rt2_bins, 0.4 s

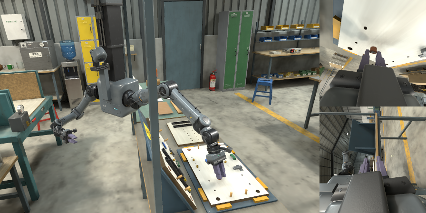R 380 -85 44, 0 100 0, 20 0 -98, 24. L 189 942 74, 19 42 -89, -95 30 -6, 21. Base. Camera 1062 1237 821, -73 -57 -37, -60 80 -4

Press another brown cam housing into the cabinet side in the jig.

0 128 128 128 128 128 128 191 179 144 123 151 126 76 254 128 128 128
